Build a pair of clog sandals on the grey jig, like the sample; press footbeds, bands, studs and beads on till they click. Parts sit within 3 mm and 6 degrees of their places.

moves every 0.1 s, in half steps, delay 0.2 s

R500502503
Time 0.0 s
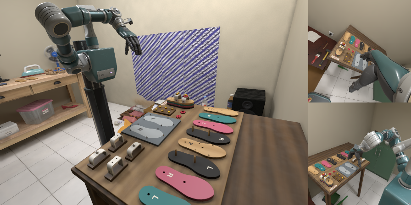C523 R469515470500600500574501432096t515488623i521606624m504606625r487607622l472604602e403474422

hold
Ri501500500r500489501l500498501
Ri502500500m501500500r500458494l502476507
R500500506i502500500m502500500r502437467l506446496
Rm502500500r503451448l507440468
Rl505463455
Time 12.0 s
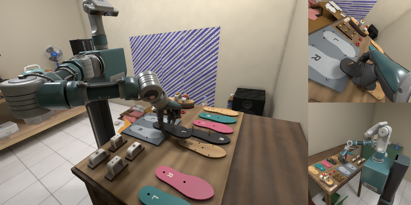C523 R505580385503600498556500583047t515512625i524573625m506574626r490541558l479541552e414527343

R459510615500500497500r500501499l500501499
R467514597500500497500
R477520569
R486522542r500501499
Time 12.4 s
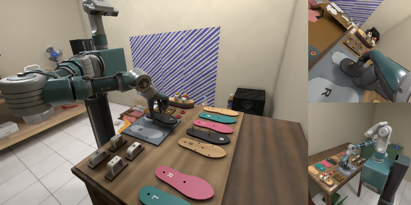C523 R497582406505600497556499583047t515512625i524573625m506574626r490542557l478542551e414526343

R492514520
hold
hold
hold
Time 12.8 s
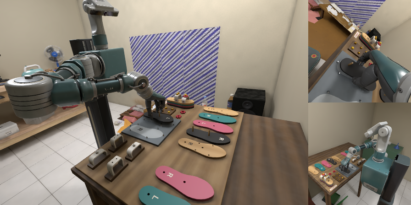C523 R495585414505600498556499583047t515512625i524573625m506574626r490543556l478542551e417527344

hold
hold
R501500501
hold
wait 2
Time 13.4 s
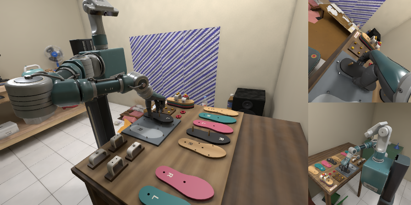C523 R495585414505600498556499583047t515512625i524573625m506574626r490543556l478542551e417528344

R494502503500496500500
R492504503500494503500
R494504503
R497504503
R500506503
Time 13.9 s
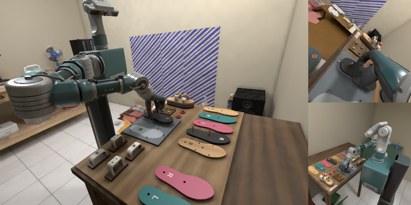C523 R494586414504600498554499584047t515512625i524573625m506574626r490543556l478542551e417528344

R499508501
R500510503
R500512503
hold
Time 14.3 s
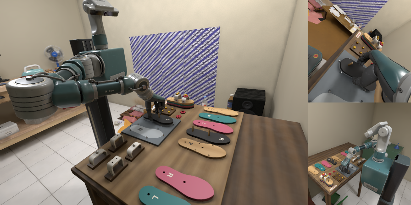C523 R494587414504600498554499584047t515512625i524573625m506574626r490543556l478542551e418528344

hold
hold
R499502501t500510499i500497499m500494498
Rt500499500i500499500m500499500
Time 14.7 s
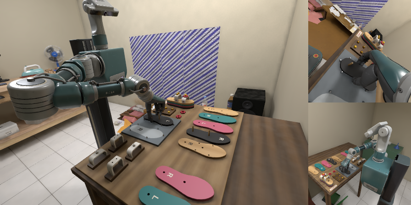C523 R494589414504600498554499584046t515512625i524573625m506574626r490543556l478542551e418529344

Ri500501500m500501500
R499500501
R500486503t501500500i500502500m500501500
R504468501t500499500i500503500m500502500
R531452493t500494500i500511500m500511500r500499502l500499502
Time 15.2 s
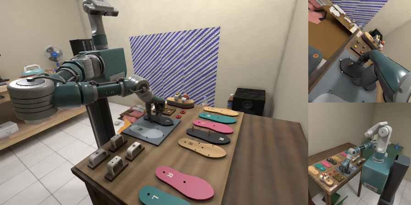C523 R494589414504600498554499584050t515510625i524574625m506575626r490543556l478542551e417529344

R560450482501500501500t499496500i500510500m500510500r500499504
R594458470t499500500m500506500r500497505l501498505e561484508
R613472463501502501500r500499506l501497504e575490513
R623484459500502503500l501498505e584496518
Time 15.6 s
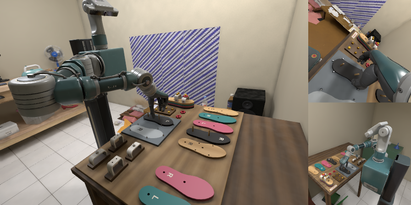C523 R502580411504600499554499584064t515506625i524584625m506585626r490541559l478541553e425526344

R623496459500502503500r500501503l500499504e590510526
R624502457501502501500r500500502l500500502e590510532
R622512460501502501500r500500502l500500501
R608520463501502501500
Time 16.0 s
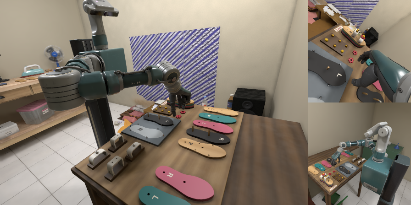C523 R528577402501600500555499583062t515508625i524585625m506585626r490541564l479539559e444526350

R588526470500502500500
R560528479
R534528490499502499500
R514516497
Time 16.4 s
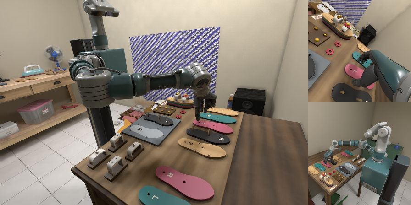C523 R549581394500600501556499583062t515508625i524585625m506585626r490541566l478539559e459531358

R503506500
hold
hold
hold
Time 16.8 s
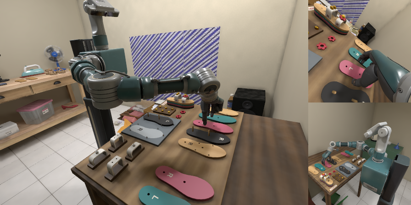C523 R552584393501600501556499583062t515508625i524585625m506585626r490541566l478539559e460532359

R500514503
R503528503e507510507
R503532503
R502524504
R499522504
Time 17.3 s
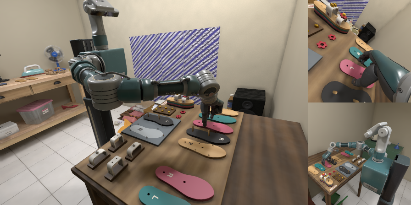C523 R553587393501600501557499583062t515508625i524585625m506585626r490541566l478539559e461533359

R499516504t500502499i500496500m500497499
R499512501t500507499i500491500m500491499
R499512501t500512500i500488500m500488500
Rt500513500i500495500m500494500
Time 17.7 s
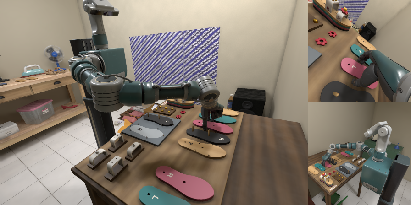C523 R553591393501600500557499582062t515508624i524584625m506584626r490541566l478539559e461535360

Rt500513500i499495500m500495500
R499512504t500508500m500499500
Ri499496500m500496499
Rt501515499i499494499m500494498r500500497l501501498
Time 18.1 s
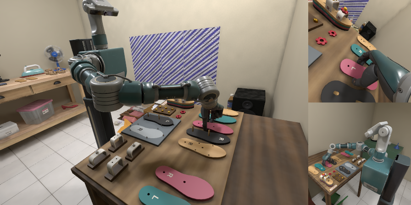C523 R553592393501600500557500582052t515509624i524577625m506575625r490541566l478539559e461535360

R499510504t501520498i499492499m500492498
R499498504r500500497l501501497
R495482506t501521497i500494499m500492498r500500497
R474460514i500493499m500491498l500500498
R446444520500500497500r500500497l500500498e453466465
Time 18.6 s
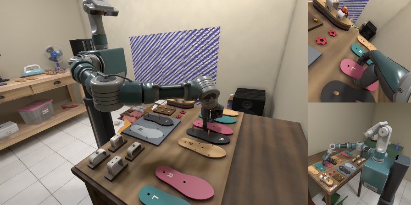C523 R553592393500600500557500582047t515511624i523572625m506574625r490541563l479540557e462535360

R413444532t500519498l500500498
R390454540498500496500m499489497r500501497l500501498
R376464546
R372470547497500497500r500501498l500501498e404476463
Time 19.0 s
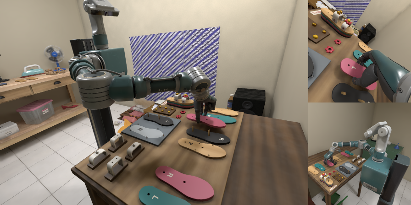C523 R540582398502600500556499583047t515512624i524573625m507575625r490541559l479540554e448528351

R370476549e407478471
R372484550499500499500r499501498e409484478
R381494546499500499500e419496485
R400504538e429496491
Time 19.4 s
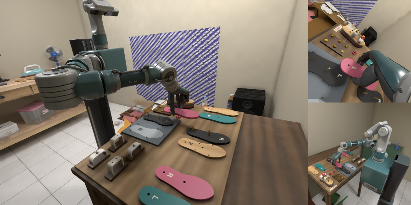C523 R517576406504600498557499582047t515512625i524573625m506574625r490542557l478541552e432524346

R430514528e452504493
R458520519500498500500e470508497
R481514509
hold
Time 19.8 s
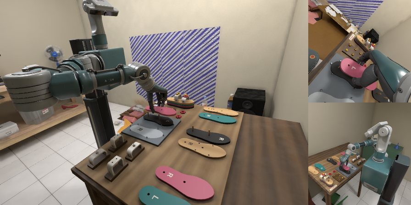C523 R496577413505600498557499582047t515512625i524573625m506574625r490542556l478541551e418524343

hold
hold
R499504501
R497508500
R497510500
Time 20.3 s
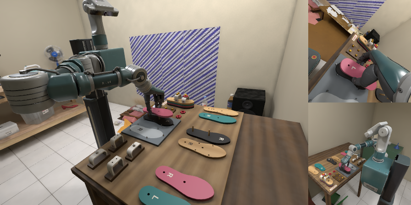C523 R494578414505600498556499583047t515512625i524573625m506574625r490542556l478541551e416524343

R499510501
R500514503
R500514503
hold
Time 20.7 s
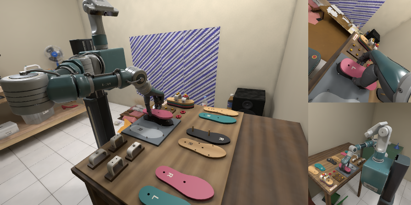C523 R494580414505600498556499583047t515512625i524573625m506574625r490542556l478541551e416525343

hold
hold
R500512503t501530494i498487497m500485495r500501500
R499524501t503543487i497480494m499478492
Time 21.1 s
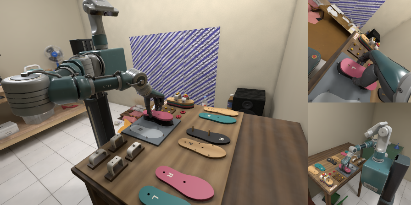C523 R494582414505600498556499583047t515512625i524573625m506574625r490542556l478541551e416526343

R499526501t503543487
R500516503500500500500t502534492i499483496m499482494
R500510503t500512499i500494499m500494499
R500506503t500499500i501501500m501501500
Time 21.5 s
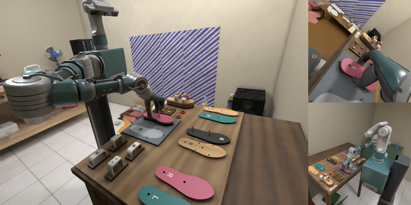C523 R494586414505600498556499583045t515513624i523573625m506574625r490543556l478541551e416527343

Rt500499500i500502500m501502500
R497500503t500502500i500499500m500499500
R497484503t500502500i500499500m500499500
R498466496t500498500i500502500m500502500
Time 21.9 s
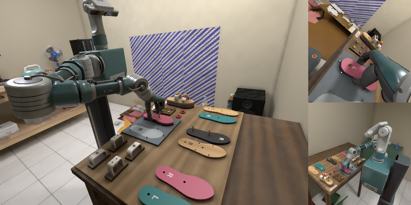C523 R494587414505600498556499583050t515511625i524575625m507576626r490543556l478541551e416528343

R500452470t500493500i500511500m500511499r500499502l500499502
R499450439t500494500i500513500m499512499r500498506l500499503
R499458407501500501500t500499500i500508500m499507500r500499504
R501470384502500504500t500503500i500501500m499500500r500497504l501499505
